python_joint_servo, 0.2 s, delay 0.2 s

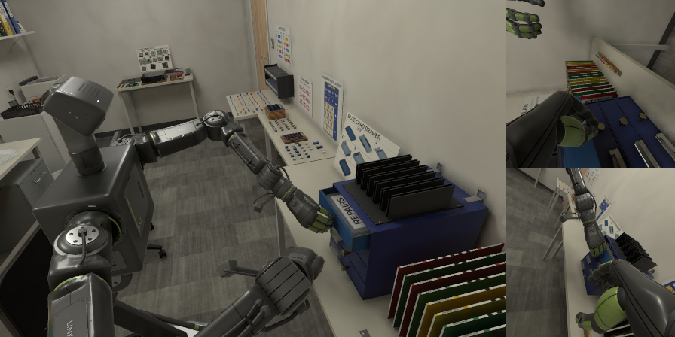R joints 74 77 -62 103 118 -64 -39, 451 -296 296, 8 16 -98, 49 85 18, 55, tips 15 12 124, 21 82 126, 4 82 126, -13 82 122, -28 84 109. L joints 96 18 -112 86 46 -22 -1, 611 -57 210, 74 -1 -67, 1 100 0, 0, tips 15 -44 124, 21 -54 126, 4 -50 125, -12 -49 121, -26 -52 109. Torso joints 445. Base. Camera 343 -702 834, 10 86 -50, 98 -17 -10
right.servo_j([1.285, 1.343, -1.081, 1.795, 2.051, -1.123, -0.677])
right.gripper.move(0.055)
right.move_thumb(0.015, 0.012, 0.124)
right.move_index(0.021, 0.082, 0.126)
right.move_middle(0.004, 0.082, 0.126)
right.move_ring(-0.013, 0.082, 0.122)
right.move_little(-0.028, 0.084, 0.109)
left.servo_j([1.675, 0.307, -1.950, 1.510, 0.799, -0.392, -0.016])
left.gripper.move(0.000)
left.move_thumb(0.015, -0.044, 0.124)
left.move_index(0.021, -0.054, 0.126)
left.move_middle(0.004, -0.050, 0.125)
left.move_ring(-0.012, -0.049, 0.121)
left.move_little(-0.026, -0.052, 0.109)
torso.move(0.445)
base.move(0.000, 0.000, 0.000)

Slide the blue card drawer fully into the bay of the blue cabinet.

right.servo_j([1.285, 1.343, -1.081, 1.796, 2.050, -1.122, -0.675])
right.move_middle(0.004, 0.081, 0.126)
left.servo_j([1.729, 0.227, -2.066, 1.340, 0.998, -0.249, -0.125])
left.move_thumb(0.016, -0.047, 0.123)
left.move_index(0.022, -0.052, 0.125)
left.move_middle(0.004, -0.049, 0.125)
left.move_ring(-0.013, -0.051, 0.122)
left.move_little(-0.027, -0.053, 0.109)
